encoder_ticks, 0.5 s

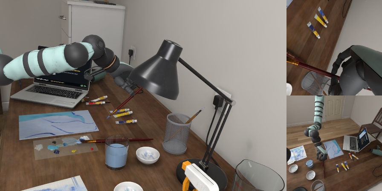R joints 54 32 85 -62 -60 -38, 496 -433 202, 28 -68 -68, 81 54 -21, 0, tips 15 36 108, 22 54 109, 5 45 65, -12 42 57, -28 40 53. Torso joints 285. Base. Camera -164 -1015 547, 72 59 -36, 66 -74 11
2658,2414,3013,1337,1369,1610,0,15,36,108,22,54,109,5,45,65,-12,42,57,-28,40,53,285,0,0,2048

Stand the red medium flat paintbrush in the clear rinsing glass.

2708,2440,2938,1545,1390,1377,0,17,42,105,22,48,105,5,45,64,-12,43,56,-28,41,51,285,0,0,2048
